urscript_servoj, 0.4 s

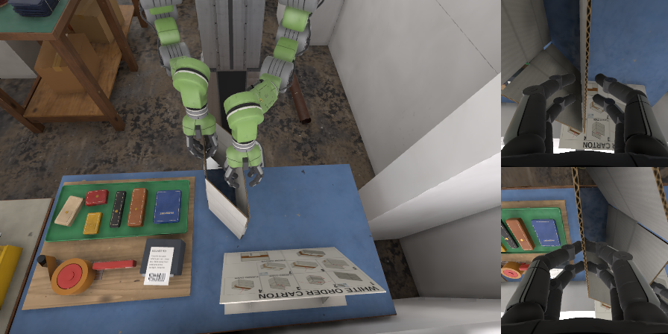R joints -19 -46 85 85 56 -148 -14, 408 -106 1070, 21 0 -98, 0 100 0, 0, tips 18 -8 144, 18 5 145, -18 8 145, -18 -5 146. L joints -26 -10 77 52 48 -140 -10, 514 15 1069, 20 1 -98, -6 100 0, 28, tips 18 23 147, 18 -22 146, -18 -22 146, -18 22 147. Torso joints 811. Base. Camera 816 -21 1713, -47 8 -88, 8 100 5
servoj([-0.3243, -0.7950, 1.4877, 1.4794, 0.9715, -2.5787, -0.2404]) # right
rq_move(255) # right
set_thumb([0.018, -0.008, 0.144]) # right
set_index([0.018, 0.005, 0.145]) # right
set_middle([-0.018, 0.008, 0.145]) # right
set_ring([-0.018, -0.005, 0.146]) # right
servoj([-0.4511, -0.1741, 1.3461, 0.9061, 0.8348, -2.4364, -0.1688]) # left
rq_move(197) # left
set_thumb([0.018, 0.023, 0.147]) # left
set_index([0.018, -0.022, 0.146]) # left
set_middle([-0.018, -0.022, 0.146]) # left
set_ring([-0.018, 0.022, 0.147]) # left
set_torso([0.811])
set_base([0.000, 0.000, 0.0000])

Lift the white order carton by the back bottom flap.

servoj([-0.3236, -0.7932, 1.4926, 1.4700, 0.9756, -2.5833, -0.2378]) # right
set_thumb([0.018, 0.018, 0.127]) # right
set_index([0.018, -0.029, 0.121]) # right
set_middle([-0.018, -0.025, 0.125]) # right
set_ring([-0.018, 0.037, 0.109]) # right
servoj([-0.4506, -0.1725, 1.3431, 0.9063, 0.8326, -2.4344, -0.1712]) # left
rq_move(212) # left
set_thumb([0.018, 0.018, 0.147]) # left
set_index([0.018, -0.018, 0.146]) # left
set_middle([-0.018, -0.018, 0.146]) # left
set_ring([-0.018, 0.018, 0.147]) # left
set_base([0.000, 0.000, -0.0004])
